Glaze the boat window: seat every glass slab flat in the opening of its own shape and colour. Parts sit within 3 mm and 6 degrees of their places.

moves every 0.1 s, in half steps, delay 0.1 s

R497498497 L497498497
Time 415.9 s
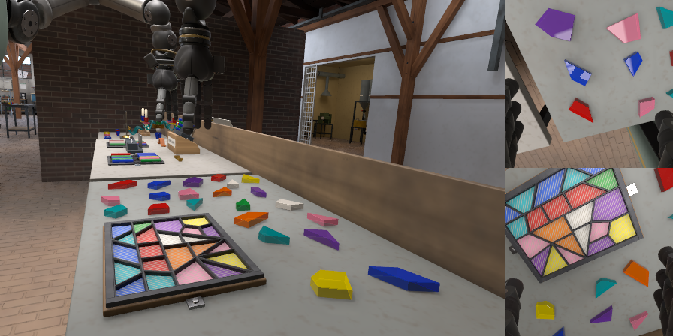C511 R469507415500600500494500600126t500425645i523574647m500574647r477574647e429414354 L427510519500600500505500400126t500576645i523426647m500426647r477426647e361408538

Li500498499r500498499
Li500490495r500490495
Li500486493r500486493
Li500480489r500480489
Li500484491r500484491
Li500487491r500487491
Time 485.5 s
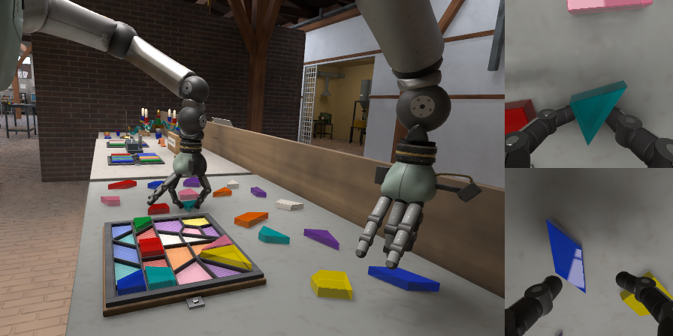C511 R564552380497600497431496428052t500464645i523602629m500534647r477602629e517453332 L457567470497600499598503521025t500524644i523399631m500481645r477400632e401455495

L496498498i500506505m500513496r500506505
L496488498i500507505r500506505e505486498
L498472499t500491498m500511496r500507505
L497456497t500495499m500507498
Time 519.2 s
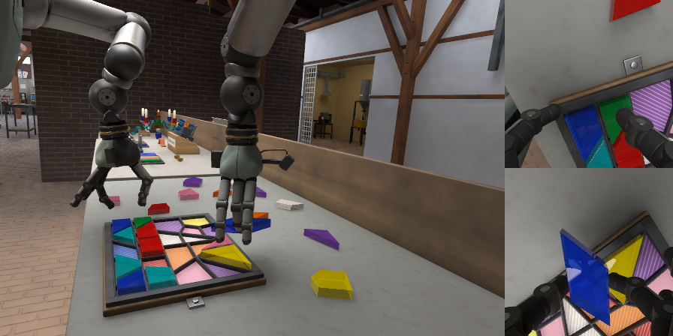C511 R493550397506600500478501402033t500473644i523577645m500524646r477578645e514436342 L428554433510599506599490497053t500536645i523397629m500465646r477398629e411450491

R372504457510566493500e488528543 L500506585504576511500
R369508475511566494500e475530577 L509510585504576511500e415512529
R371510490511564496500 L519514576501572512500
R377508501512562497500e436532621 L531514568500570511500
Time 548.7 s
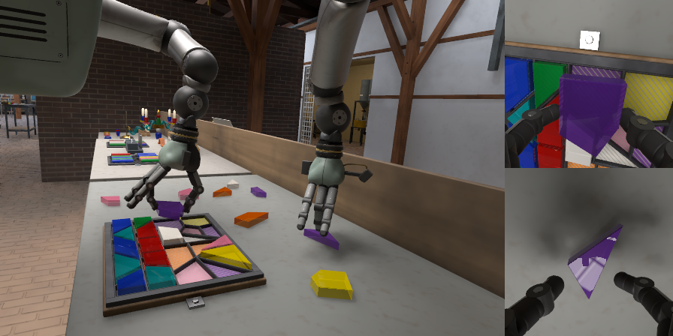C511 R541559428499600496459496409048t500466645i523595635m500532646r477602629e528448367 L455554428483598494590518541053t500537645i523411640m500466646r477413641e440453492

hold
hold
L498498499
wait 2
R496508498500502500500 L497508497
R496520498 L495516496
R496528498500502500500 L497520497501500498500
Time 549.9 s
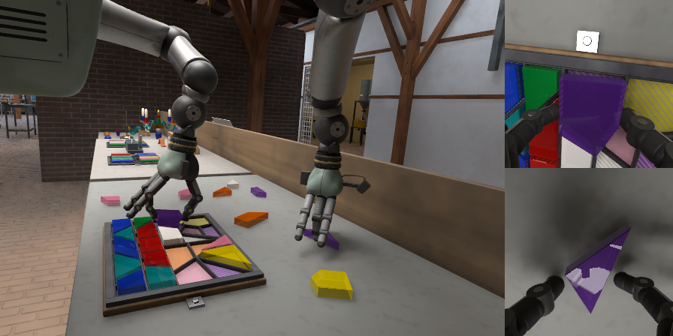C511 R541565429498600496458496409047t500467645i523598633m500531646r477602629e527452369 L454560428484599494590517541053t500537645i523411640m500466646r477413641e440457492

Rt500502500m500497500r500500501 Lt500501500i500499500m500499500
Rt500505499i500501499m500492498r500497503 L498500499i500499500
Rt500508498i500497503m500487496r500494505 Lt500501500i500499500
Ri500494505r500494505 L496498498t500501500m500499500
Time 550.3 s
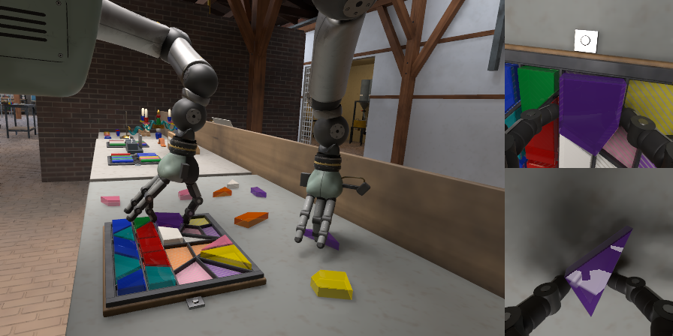C511 R541566429498600496458496409033t500473645i523600631m500524646r477602629e527453369 L455561428484599494590517541056t500538645i523411639m500465647r477413641e440458492

Rt500510497i500493506m500487496r500494505 Lt500504500m500497500
Rt500510497i500493505r500494505 L497498497t500508500i500496497m500493500r500495497
Rt500510497i500494504m500487496r500493505 Lt500509500i500492494m500492500r500492494
Ri500495503m500486496r500493505 Lt500506500i500492494m500491500r500489492
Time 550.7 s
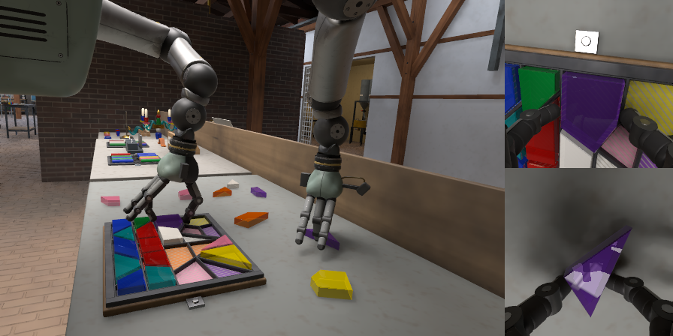C511 R541566429498600496458496409030t500475644i523593637m500522646r477595635e527453369 L454561428484599494590517541060t500541645i523410639m500464646r477412641e440458492

Rt500510497i500495503r500493504 Lt500502500i500494495m500490500r500489492
Ri500495503r500493504 Li500496497m500489500r500492493
R497488497t500511497i500495503m500485495 L496494498t500499500i500495495m500492500r500495496
R497472497i500496502r500494503 L498486499i500494495m500499500r500496496
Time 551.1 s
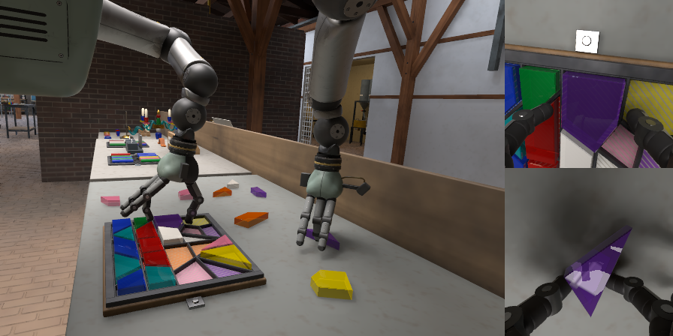C511 R541566429498600496458496409030t500475644i523587641m500522646r477587641e527453369 L454561428484599494590517541073t500546645i523403634m500456646r477401632e440458492

R499454497 L499476497m500503500r500497497
R497440497500502500500i500497501r500495502 L498468499r500496496
R491444490500514500500t500510497i500497501r500496502 L498472510502492501500
R480458480502526501500 L497480523503482499500r500496496
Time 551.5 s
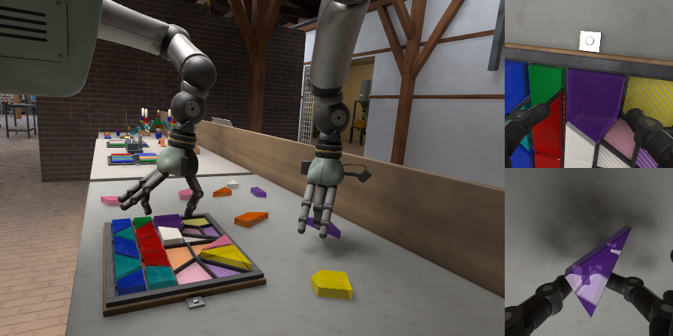C511 R541557428499600497458496410029t500475644i523582643m500522646r477581644e528447367 L454557428484599494590517541073t500546645i523398630m500455646r477401633e439455493

R465472465503548499500i500496502r500498501 L496484544505466498500
R450480450504574500500 L497488566508450497500e437480538
R440488439504590502500e534512421 L495494581510438498500
R435494434505596502500e527516422 L494496585510432498500
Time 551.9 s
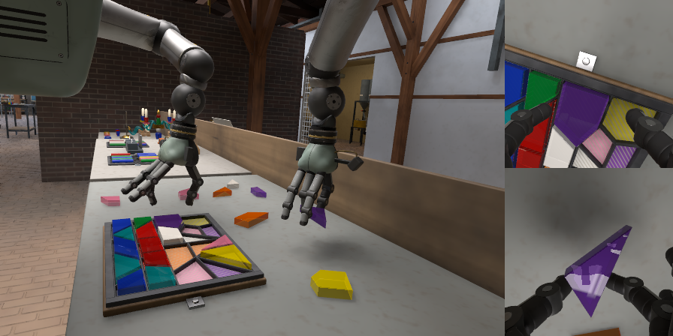C511 R534550421498600499428498431029t500475644i523578645m500522646r477578645e534444355 L454553438487599494577514563072t500546645i523397629m500456646r477402633e429451499

R432498431505600504500 L493498591510430498500r500496496
R432498431504600506500 L494498593508430497500
R433498434503600508500 L495498592508430497500
R433502434502602510500e509528434 L495502592506430496500
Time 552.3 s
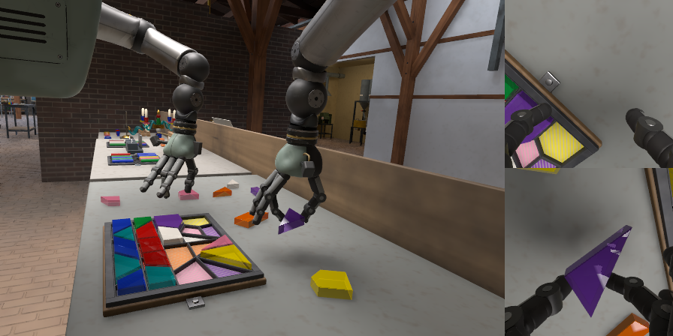C511 R520549407497600505400498497029t500475644i523577646m500522646r477578645e539449337 L453553458492600495535508593072t500546645i523397629m500456646r477402633e410450506

R435502434504600511500e504526441 L496506590506432496500r500496496
R434504432503600512500e501524444 L494510589506432496500
R432510431503602514500 L493516591504430495500e446504503
R435512434503598514500 L495520587502432496500r500494494
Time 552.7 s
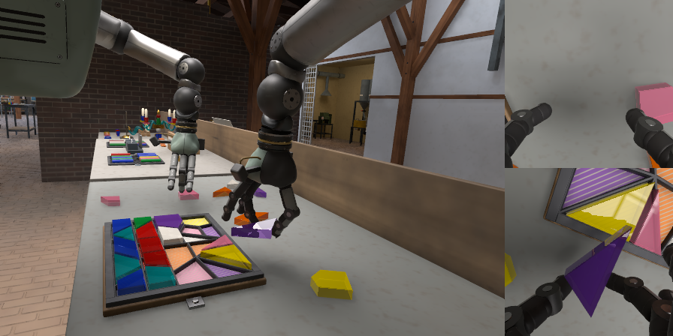C511 R505550393496599511427489567029t500475644i523577646m500522646r477578645e541455323 L452554478497600496482503598072t500546645i523397629m500456646r477402633e393451508

R441510439503588514500 L495520581502440496500
R452508451501572513500 L496516564502450496500
R467504466500550511500 L497508542502466496500r500496496
R482504481499526506500 L497504523501482498500
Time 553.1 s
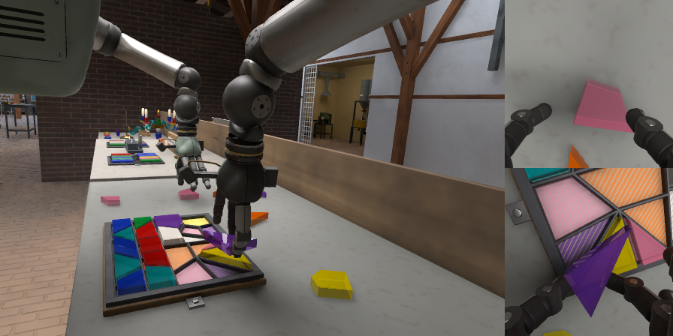C511 R493553380495599516485483597029t500475644i523577646m500522646r477578645e540461313 L451559496501600496440504580072t500546645i523397629m500456646r477401632e385452508

R492500492499510502500 L499500508
hold
R499498497500500500500 L501498498
Lr500496496
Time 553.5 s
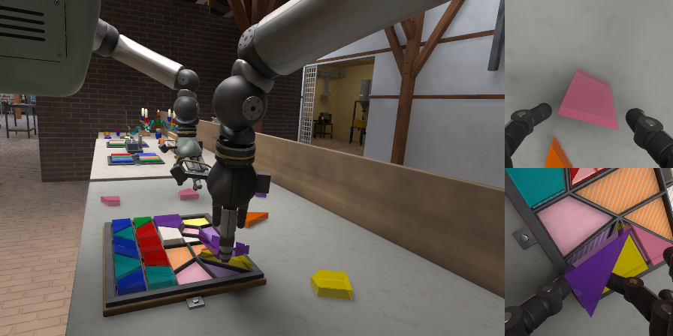C511 R491553378494599516497484599029t500475644i523577646m500522646r477578645e539462311 L451560499502600497434504575072t500546645i523397629m500456646r477402633e384453508

R499500497
R501506498 L498504495
R503514497502502501500 L499514493
R503520497 L499522493500502500500r500496496
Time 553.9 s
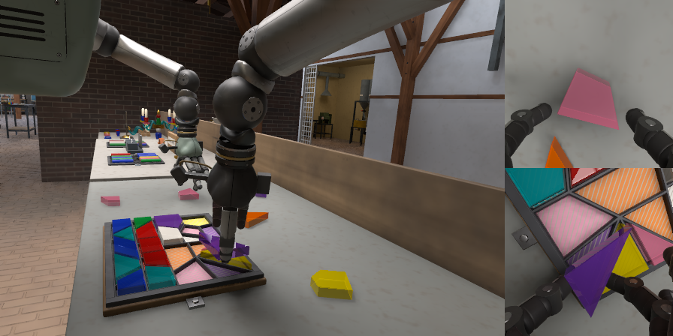C511 R491554378494599516497484599029t500475644i523577646m500522646r477578645e539463311 L451560499503600497434504575072t500546645i523397629m500456646r477402633e384453508

R502522496 L498526495m500501500
R499518497 L499522497t500496500m500504500
R498514499t500509497m500486496 L498512499t500493500m500508500
R498510499500500500500t500504499m500494499 L498504499t500490500m500511500
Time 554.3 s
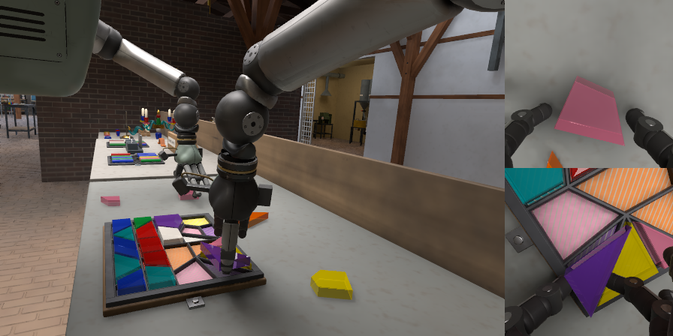C511 R491559378494598517498483599029t500475644i523577646m500522646r477578645e538466309 L451566498502600497434504575071t500545645i523397629m500457646r477402633e385455508

Rt500499500m500500501 Lt500496500m500502500
R499500497m500501500 Lt500496500i500501501m500506500r500496497
R499500497t500499500 Lt500493499i500504503m500512498r500499499
Rt500499500m500501499 Lt500488498i500507506m500518497r500503502
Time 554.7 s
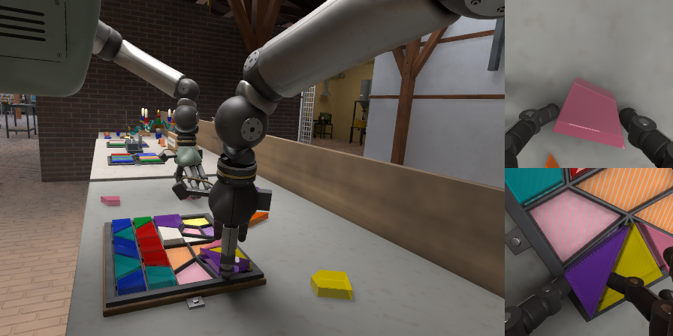C511 R491560378494598517498483599032t500474645i523577646m500523647r477578645e538467309 L451566498502600497434504575058t500539645i523397629m500464646r477402633e386456508

R498498499t500497500i500503499m500503500r500503499 Li500507505r500507505
Rt500492500i500508496m500507500r500508496 Lt500487498i500506505m500516497r500506505
R498498499i500514492m500507500r500514492 L499498497i500506505m500516497r500507505
Ri500514492m500509500r500517490 Li500507504r500507504
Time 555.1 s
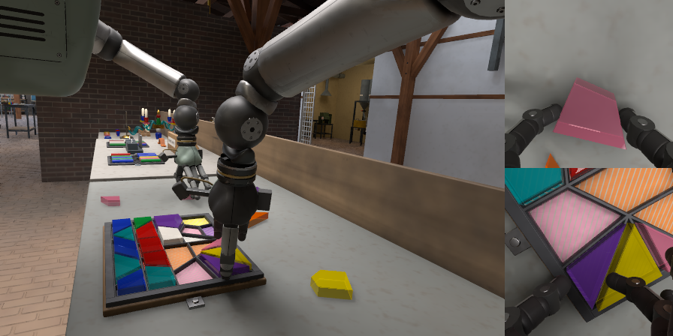C511 R491560378494598517498483599035t500472644i523580644m500525646r477581644e538467310 L451566498502600497434504575053t500537645i523405635m500467646r477406636e386456508

Ri500513491r500513491 Li500506504r500506504
Ri500511491m500502500r500511492 Li500505503m500517496r500506504
Ri500505496m500500501r500507494 Li500507504r500507504
R499496497 L499494497i500506503r500504502
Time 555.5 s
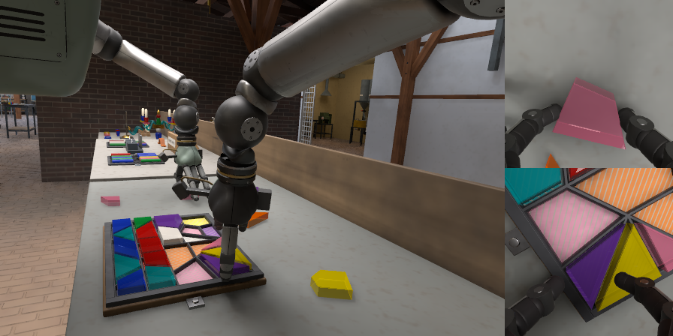C511 R491560378494598517498483599048t500467644i523595636m500533646r477597634e538467310 L451566498503600497434504575052t500537645i523412640m500467646r477413641e386456508

R499488497r500502498 L499482497
R499476497i500504496r500504496 L499466497i500504502r500502501
R499466497i500504496r500504496 L500450496i500504502r500503501
R503462499 L502446490e493476501
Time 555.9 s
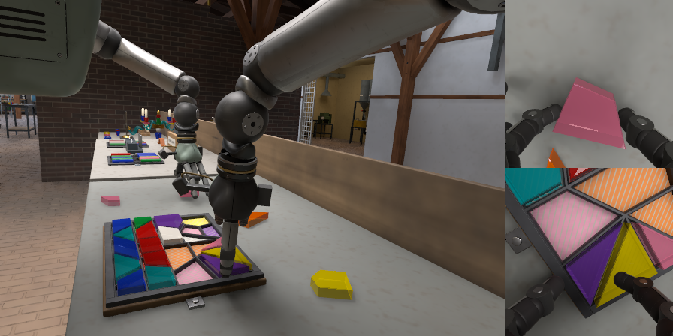C511 R491558378494598517498483599048t500467644i523599633m500532647r477599632e539465310 L451563498502600497435504575052t500537645i523418643m500467646r477417643e384454508

R510470498r500504496e503472499 L505456474
R519480495498500499500r500504496 L508468451i500502501r500502501
R535486496496500500500r500504496 L516478419
R546490494496500500500 L520486393
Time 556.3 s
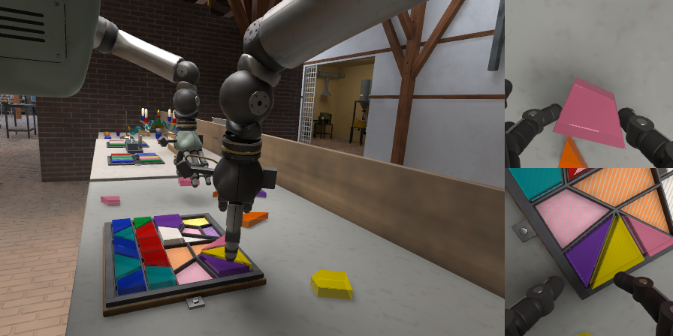C511 R493551378494598516498483599048t500466644i523598633m500532647r477599632e539460309 L452554493503600497434504575052t500537645i523421645m500467646r477421644e384450508

R553494493496500498500 L525490378500498500500
R556498492495500498500 L526496372
R556498492495500498500r500504496 L524498371e603506488
R554498495496500498500 L523498373499498502500e616508479
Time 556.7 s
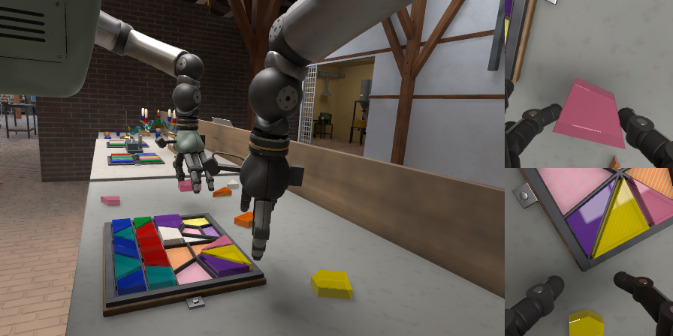C511 R505550377495599512498487599048t500466644i523598633m500532647r477599633e539457305 L457552468503600497434504575052t500537645i523422645m500467646r477422645e399452508

R554498495496500498500 L525498373e623510469
R555498494495500498500r500504496 L523498373e627508455
R555498494495500496500 L523496373498498499500e633490436
R553500493495500496500 L522498374e627492425
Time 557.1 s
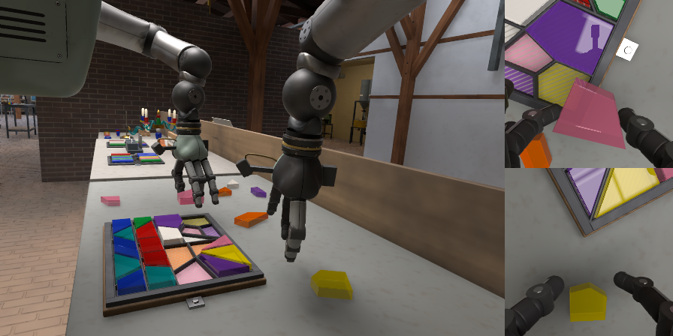C511 R518550376496600509498491600048t500466644i523598633m500532647r477599633e538455302 L463552440502600497433504574052t500537645i523422645m500467646r477422645e426453500

R553498495495500498500r500504496 L522498374e618504414
R552498496496500498500 L526500372e615496397
R553500495496500498500 L521504376499498502500e602494385
R554498495495500498500 L522506374e587506385
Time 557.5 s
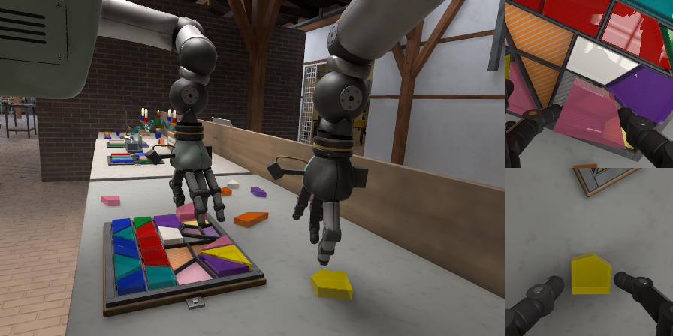C511 R530550375498600505498495600048t500466644i523598633m500532647r477598633e538454302 L469552413503600497433504574052t500537645i523422645m500467646r477422645e454452481

R554498495495500496500r500504496 L522510374e570518389
R550498496495500496500 L520510384498498499500
R540496498 L517506401
R531498498496500498500 L510506422
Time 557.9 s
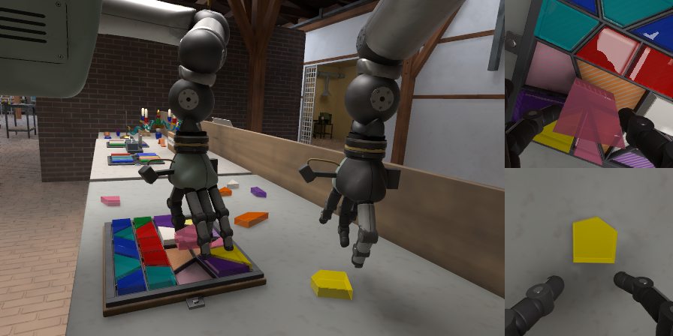C511 R542550374499600502498498600048t500466644i523598633m500532647r477598633e539452304 L474555385502600497431504573052t500537645i523422645m500467646r477422645e470455455

R518498499r500506494 L507502455
R506498501 L503500479
hold
Rr500504496
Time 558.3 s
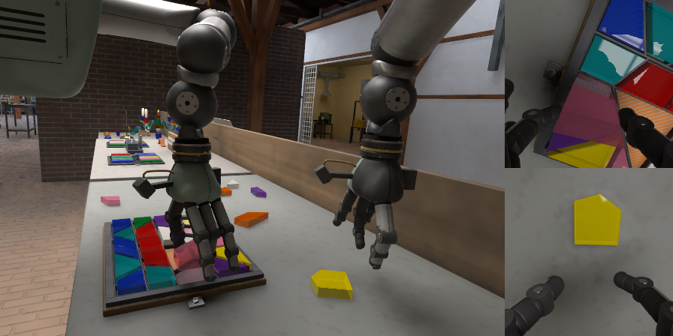C511 R548550373500600500498500600048t500466644i523598633m500532647r477599633e539452305 L477556374503600497431504572052t500537645i523422645m500467646r477422645e474457444

hold
hold
hold
hold
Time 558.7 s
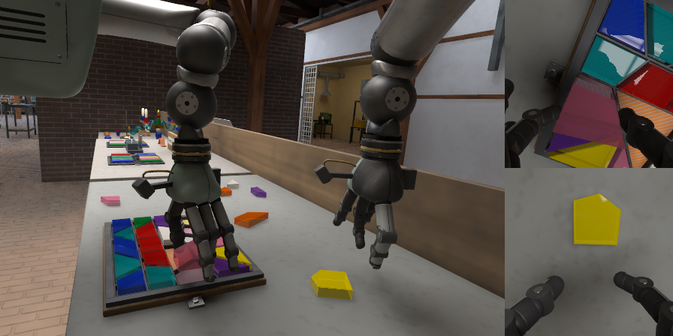C511 R548550373500600500498500600048t500466644i523598633m500532647r477598633e539452305 L477556374503600497431504572052t500537645i523422645m500467646r477422645e474458444

R496498505r500504496
L495498502
hold
R496498500
Rr500504496
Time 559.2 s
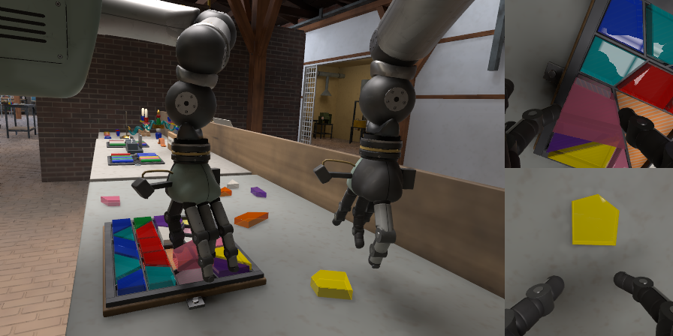C511 R547550374500600500497500600048t500466644i523598633m500532647r477598633e539452305 L476556374503600496431504572052t500537645i523422645m500467646r477422645e474458444

hold
L499504502501500498500
L502512505502500496500
Rr500506494 L502518505502500496500
L500520504
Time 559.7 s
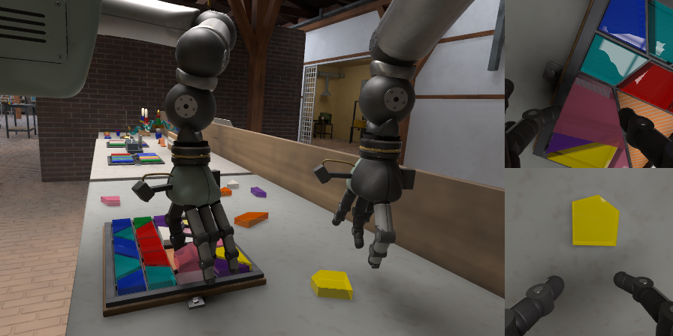C511 R547550374500600500498500600048t500466644i523598633m500532647r477598633e539452305 L477557374504600497431505572052t500537645i523422645m500467646r477422645e474458444

Rr500504496 L499518502501500498500
Rr500504496 L497514501t500489498m500516497
L496508500t500495499m500507499
Rr500504496 L496502500t500501500m500500501
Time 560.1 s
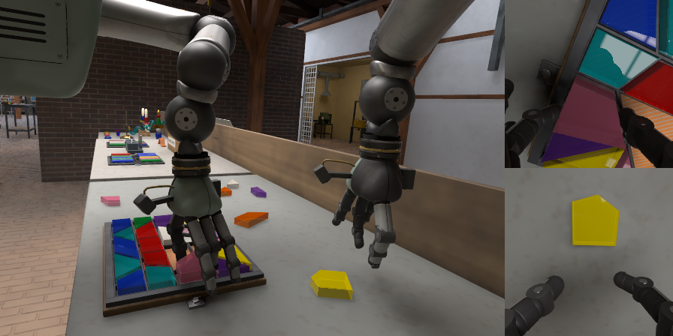C511 R547550374500600500498500600048t500466644i523598633m500532647r477598633e539452305 L477562375505600498431505572052t500537645i523422645m500467646r477422645e474461443

L497500501m500499500
Lt500501500
Lt500501500m500499499
Rr500504496 Lt500502500m500498500
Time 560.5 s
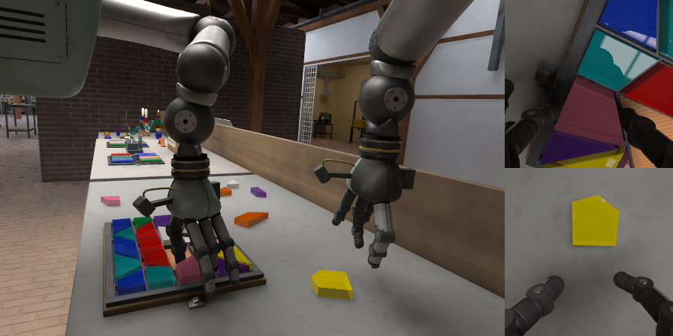C511 R547550374500600500498500600048t500466644i523598633m500532647r477598633e539452305 L477562375505600498431505572056t500538645i523422645m500465647r477422645e474461443

Lt500506500i500495498m500494500r500496498
Lt500507500i500486492r500486492
Lt500507500i500483489r500481489
R498500499t500497501m500503500r500506494 L498496499t500502500i500484489r500482488
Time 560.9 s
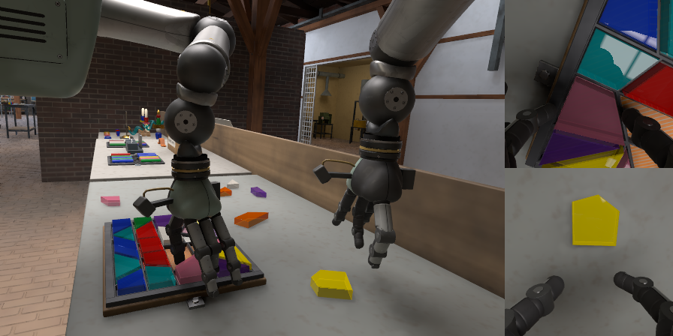C511 R547550374500600500498500600048t500466644i523598633m500532647r477598633e539452305 L477562375505600498431505572065t500543645i523414642m500460647r477415641e474461443

R499504497500496500500t500493501m500507500 L498486499t500499500i500487491r500488491
R499510493500488500500t500490501m500510500r500504496 L496476500t500503500i500491493m500503500r500493494
R501516487500476500500t500488500m500511500r500504496 L495466502t500499500m500504500
R503516479500464500500 L497464512500498500500t500496500
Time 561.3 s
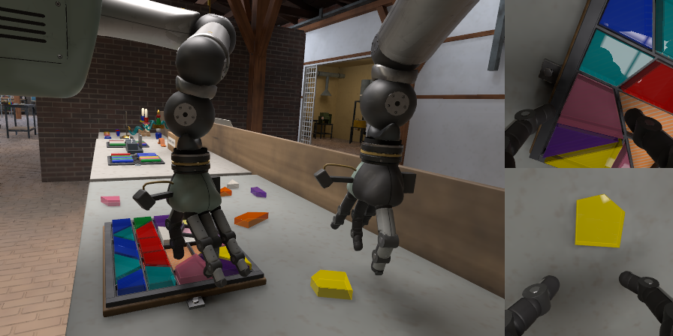C511 R548552373500600500491500600061t500460645i523598633m500539647r477599633e539453305 L477559375505600498431505572067t500545645i523399631m500460647r477401632e474460444

R506510472500454500500r500504496e496494485 L499472528e494474528
R503506469500446500500e494490478 L498480554500496500500t500495500
R496504470499444502500t500499500e494494480 L498486584500494500500t500499500m500502500
R485502478499444502500e496494485 L501492607500492500500t500496500i500501501m500508499r500501501
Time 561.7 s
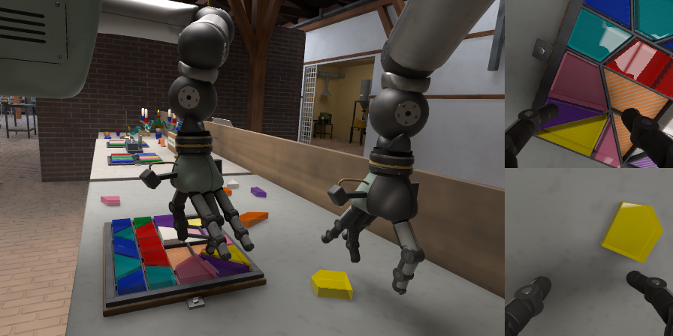C511 R549555366499600500456500590074t500453645i523598633m500545647r477598633e538452301 L477553383505600498430505571061t500541645i523398629m500463647r477397629e472455450

R475500498502444501500r500504496 L506496621499492502500t500498500i500499500m500501500r500500499
R468500512502444501500 L511498625499492502500m500499500
R470498519502444501500 L518498624500490500500t500499500r500499499
R471500520501444503500 L525504622500490500500r500496497
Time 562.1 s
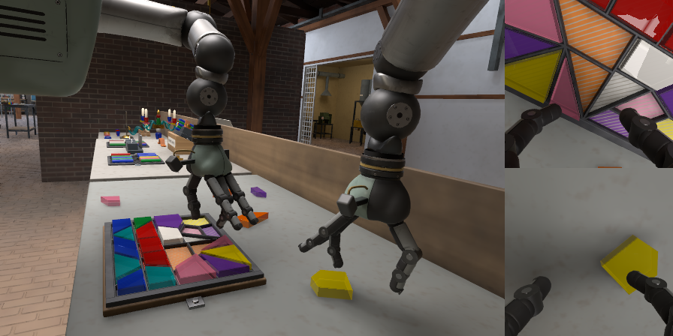C511 R544555366498600500422498563074t500453645i523598633m500545647r477598633e538451299 L480552409504600498425505566057t500539645i523397629m500465646r477400632e460451473

R473504523501446503500r500506494 L535510620500490500500r500496496e438490562
R474506524502446501500 L545514616500492500500m500499500r500498498e450492546
R474508524502446501500r500504496 L556516605500492500500
R475510522502448501500r500504496e507498534 L561518594500492500500
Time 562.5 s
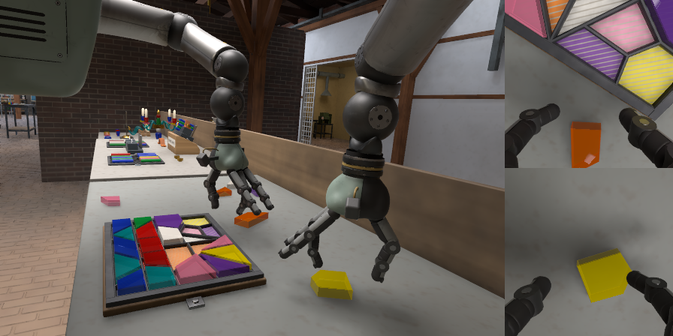C511 R539556371497600500403497525074t500453645i523598633m500545647r477599632e539451304 L489555435504600498421505561058t500539645i523398630m500464646r477397629e446449488

R481508518502456501500e506496531 L558516571500492500500
R485504513502468501500r500504496 L550512550
R490502507500482500500 L530506526
R493502501500492500500 L509502508502498501500
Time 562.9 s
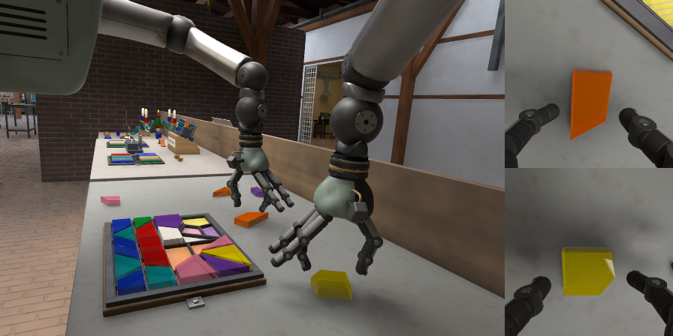C511 R535558375496600500400496496074t500453645i523598633m500545647r477598633e540451309 L501559450503600497418504557058t500539645i523398630m500464646r477397629e445450489

L502498501
Rr500504496
hold
hold
L496510500499500497500
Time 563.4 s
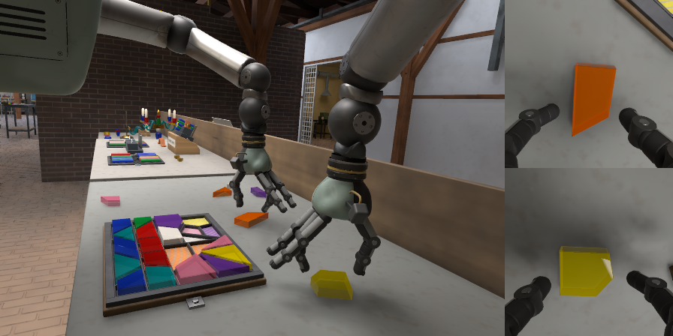C511 R535559375496600500400496494074t500453645i523598633m500545647r477598633e540451310 L502559450503600498417503556058t500539645i523398630m500464646r477397629e446451488

Rr500504496 L494520499
L493526501
L496528500t500498500m500502500
L496522498t500495500m500505500
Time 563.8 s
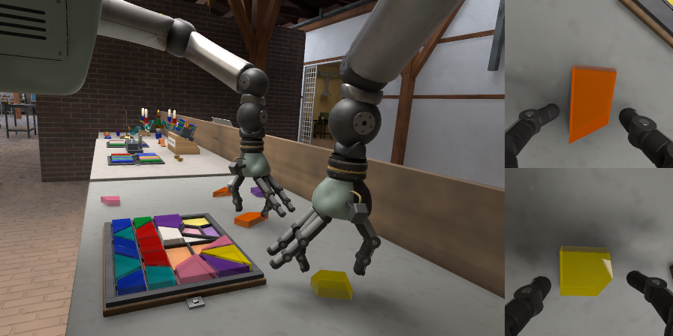C511 R535559375496600500400496494074t500453645i523598633m500545647r477598633e540451310 L501563450504600498417504556058t500539645i523398630m500464646r477397629e445453489

Rr500504496 L498510499t500492500m500508500
L498504499t500489500m500511500
Lt500498500i500499499m500503500
Lt500494499i500501501m500508498r500503503
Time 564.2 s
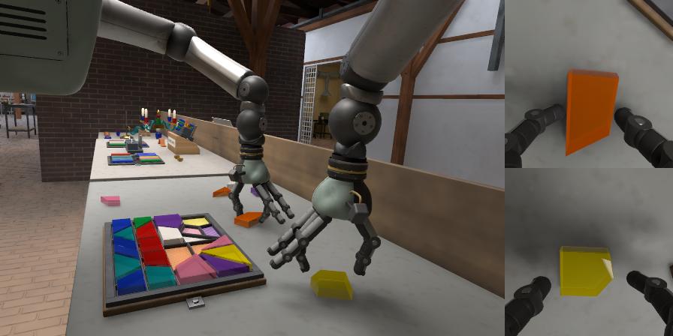C511 R535559375496600500400496494074t500453645i523598633m500545647r477597634e540451310 L501566450504600498417504556045t500533645i523398630m500470647r477397629e445455488

Lt500498499i500499499m500503499r500501500
Rr500504496 Lt500493499i500501500m500509498r500503503
Lt500489498i500504503m500515497r500505504
L497496501i500507505m500516496r500506505
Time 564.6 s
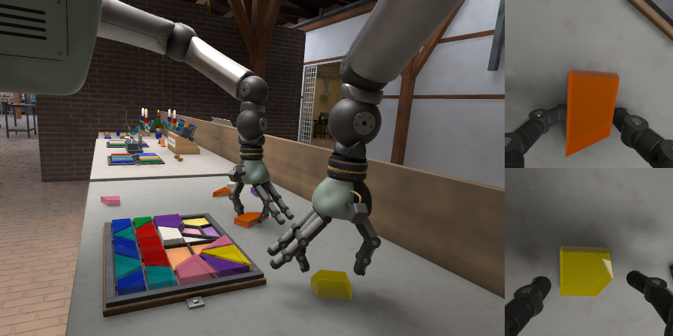C511 R535559375496600500400496494074t500453645i523598633m500545647r477597634e540451310 L501566450504600498417504556040t500531645i523400631m500473646r477400632e445456488

L497484501t500489497i500506505m500516495r500507505
Rr500504497 L496468498t500489497i500504503m500517495r500506505
L496450498r500506504e498466504
L495440496500504500500i500501501r500506504
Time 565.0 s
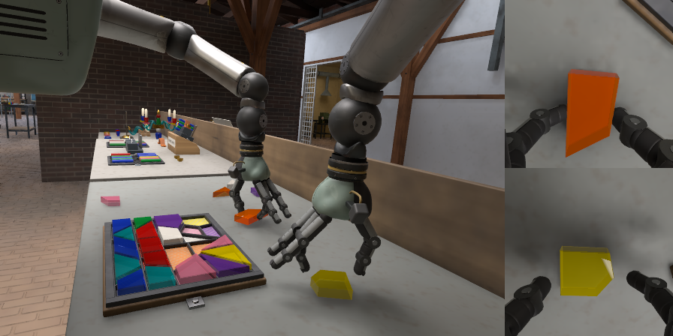C511 R535559375496600500400496494074t500453645i523598633m500545647r477597634e540451310 L501563450504600498417505556038t500530645i523409639m500474646r477407637e445454489

Rr500504496 L490446483499518502500
L478464464500536504500i500501501r500505503
Rr500504497 L466476439500564504500
L454482415498588505500e533474469
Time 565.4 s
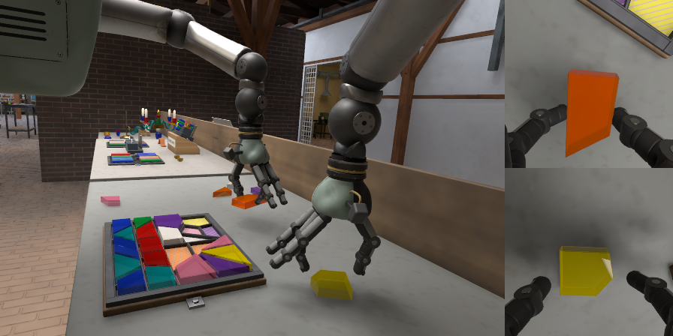C511 R535559375496600500400496494074t500453645i523598633m500545647r477599632e540451310 L499553447502600497426504567038t500530645i523411640m500474646r477413641e445446489

L446490400495602507500r500503501
R498498499 L442496394492608508500
L440502393489610506500r500503501
L441506396487610505500r500504502e549492443
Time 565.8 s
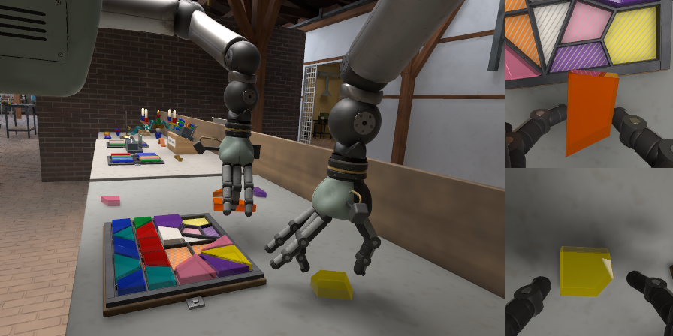C511 R535559375496600500400496494074t500453645i523598633m500545647r477603629e540451310 L488551426494600495491504599038t500530645i523411640m500474646r477417643e453442481

L439510395483612504500r500505502
L444510399481608503500
L449508412483592504500
L459506430486572503500
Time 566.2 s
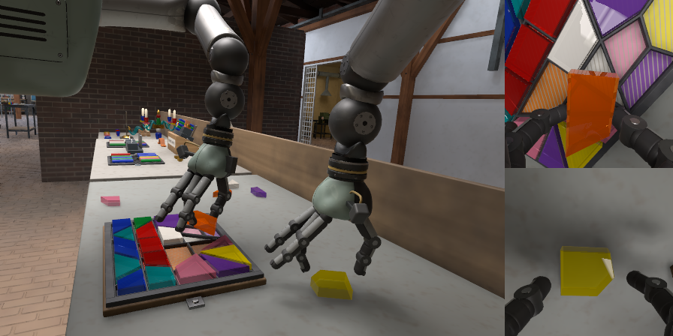C511 R535559375496600500400496494074t500453645i523598633m500545647r477603629e540451310 L475553403485599493567516572038t500530645i523411640m500474646r477422645e464442467

L473504458488546501500e517500466
L486500481493522501500
L493498495496508500500
hold
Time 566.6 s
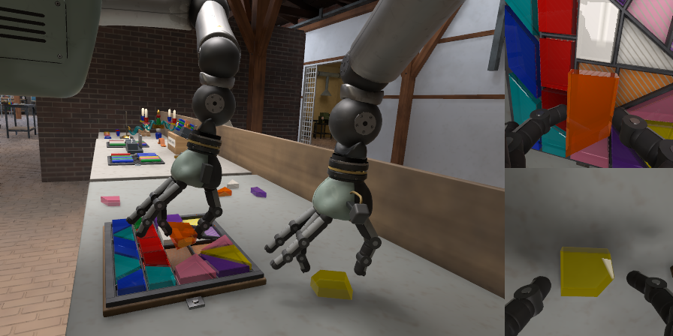C511 R535559375496600500400496494074t500453645i523598633m500545647r477603629e540451310 L469554392480598492589522540038t500530645i523411640m500474646r477423645e468442459

hold
hold
L496508498503500499500
L495518498504500500500
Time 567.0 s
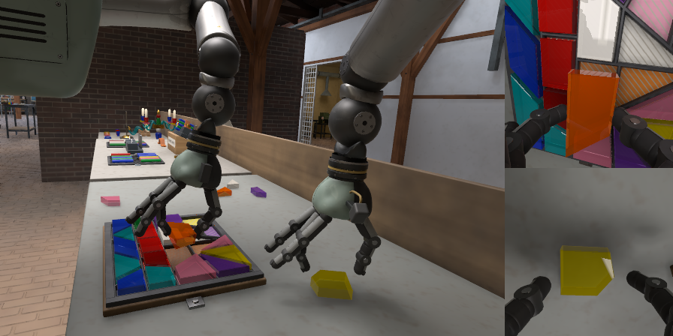C511 R535559375496600500400496494074t500453645i523598633m500545647r477603629e540451310 L469554392480598491589522540038t500530645i523411640m500474646r477423645e468443459

L496522498
L499522502
L497520501
L496514500t500491498m500513497
